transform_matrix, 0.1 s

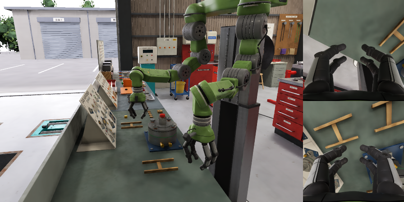R 475 -224 89, 0 1 -100, -79 61 1, 32, tips 19 -24 147, 18 24 147, -18 24 147, -18 -24 146. L 515 354 100, -1 0 -100, 18 -98 0, 37, tips 19 27 146, 18 -26 147, -18 -26 147, -18 27 146. Base. Camera 990 839 519, -48 -83 -28, -87 50 -1
right matrix: -0.612 -0.791 -0.004 0.475 -0.791 0.612 0.007 -0.224 -0.003 0.007 -1.000 0.089; gripper: 0.032; thumb: 0.019 -0.024 0.147; index: 0.018 0.024 0.147; middle: -0.018 0.024 0.147; ring: -0.018 -0.024 0.146
left matrix: 0.984 0.178 -0.006 0.515 0.178 -0.984 -0.003 0.354 -0.006 0.002 -1.000 0.100; gripper: 0.037; thumb: 0.019 0.027 0.146; index: 0.018 -0.026 0.147; middle: -0.018 -0.026 0.147; ring: -0.018 0.027 0.146
base: 0.000 0.000 0.000

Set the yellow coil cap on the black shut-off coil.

right matrix: -0.653 -0.757 0.002 0.465 -0.757 0.653 0.001 -0.277 -0.002 -0.001 -1.000 0.081
left matrix: 0.984 0.178 -0.006 0.514 0.178 -0.984 -0.003 0.354 -0.006 0.002 -1.000 0.100; gripper: 0.038; index: 0.018 -0.027 0.146; middle: -0.018 -0.027 0.146
